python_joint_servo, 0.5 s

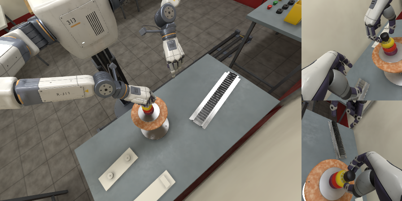R joints 107 27 -120 109 80 -30 28, 498 13 1086, 0 0 -100, 49 87 0, 35, tips 15 22 125, 24 71 125, 6 72 125, -10 41 66, -21 39 60. L joints -48 118 36 135 45 -39 71, 467 198 1126, 13 -6 -99, -91 40 -14, 39, tips 15 -10 124, 15 -83 125, 7 -44 74, -10 -41 66, -21 -39 60. Torso joints 832. Base. Camera 797 -67 1634, -45 17 -87, 58 80 -15
right.servo_j([1.875, 0.465, -2.096, 1.897, 1.402, -0.522, 0.491])
right.gripper.move(0.035)
right.move_thumb(0.015, 0.022, 0.125)
right.move_index(0.024, 0.071, 0.125)
right.move_middle(0.006, 0.072, 0.125)
right.move_ring(-0.010, 0.041, 0.066)
right.move_little(-0.021, 0.039, 0.060)
left.servo_j([-0.839, 2.064, 0.622, 2.363, 0.790, -0.674, 1.245])
left.gripper.move(0.039)
left.move_thumb(0.015, -0.010, 0.124)
left.move_index(0.015, -0.083, 0.125)
left.move_middle(0.007, -0.044, 0.074)
left.move_ring(-0.010, -0.041, 0.066)
left.move_little(-0.021, -0.039, 0.060)
torso.move(0.832)
base.move(0.000, 0.000, 0.000)

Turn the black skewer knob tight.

right.servo_j([1.526, 0.493, -1.657, 1.632, 1.930, -0.939, -0.715])
left.servo_j([-0.841, 2.057, 0.624, 2.364, 0.791, -0.674, 1.238])
left.gripper.move(0.038)
left.move_little(-0.021, -0.039, 0.059)
